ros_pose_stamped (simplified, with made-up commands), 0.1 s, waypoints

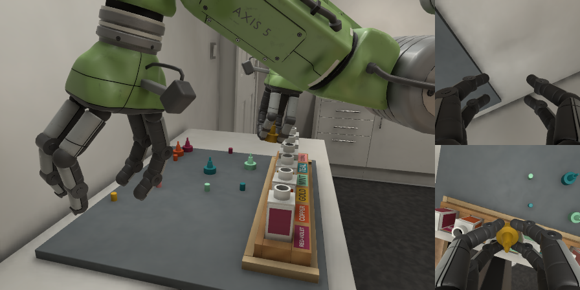R 447 15 179, 16 11 -98, 30 -95 -6, 7, tips 19 -11 146, 18 12 146, -18 11 146, -18 -12 146. L 596 383 207, 23 8 -97, 42 89 18, 55, tips 18 36 147, 18 -36 147, -18 -36 147, -18 35 147. Base. Camera 403 651 355, 23 -92 -31, -97 -25 2
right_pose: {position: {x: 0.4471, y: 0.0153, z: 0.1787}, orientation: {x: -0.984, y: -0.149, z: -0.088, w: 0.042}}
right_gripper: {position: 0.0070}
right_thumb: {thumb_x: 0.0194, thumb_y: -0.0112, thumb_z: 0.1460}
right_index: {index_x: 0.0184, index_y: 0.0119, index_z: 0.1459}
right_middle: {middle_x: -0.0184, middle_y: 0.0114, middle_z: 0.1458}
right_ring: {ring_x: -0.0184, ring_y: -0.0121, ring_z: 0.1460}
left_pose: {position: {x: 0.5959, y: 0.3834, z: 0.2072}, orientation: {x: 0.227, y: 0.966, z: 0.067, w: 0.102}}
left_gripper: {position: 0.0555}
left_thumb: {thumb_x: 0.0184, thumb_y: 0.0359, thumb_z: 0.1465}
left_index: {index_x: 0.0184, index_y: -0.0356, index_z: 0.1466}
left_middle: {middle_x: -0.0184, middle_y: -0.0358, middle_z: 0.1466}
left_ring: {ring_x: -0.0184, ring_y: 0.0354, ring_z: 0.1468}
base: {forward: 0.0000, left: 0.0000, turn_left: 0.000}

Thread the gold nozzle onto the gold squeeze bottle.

right_pose: {position: {x: 0.4043, y: 0.0305, z: 0.1731}, orientation: {x: -0.949, y: -0.293, z: -0.108, w: 0.038}}
right_gripper: {position: 0.0000}
right_thumb: {thumb_x: 0.0187, thumb_y: -0.0046, thumb_z: 0.1432}
right_index: {index_x: 0.0184, index_y: -0.0002, index_z: 0.1410}
right_middle: {middle_x: -0.0184, middle_y: 0.0011, middle_z: 0.1417}
right_ring: {ring_x: -0.0184, ring_y: 0.0004, ring_z: 0.1411}
left_pose: {position: {x: 0.5961, y: 0.3836, z: 0.2070}, orientation: {x: 0.229, y: 0.966, z: 0.066, w: 0.103}}
left_gripper: {position: 0.0548}
left_thumb: {thumb_x: 0.0184, thumb_y: 0.0355, thumb_z: 0.1466}
left_index: {index_x: 0.0184, index_y: -0.0362, index_z: 0.1466}
left_middle: {middle_x: -0.0184, middle_y: -0.0361, middle_z: 0.1466}
left_ring: {ring_x: -0.0184, ring_y: 0.0357, ring_z: 0.1468}
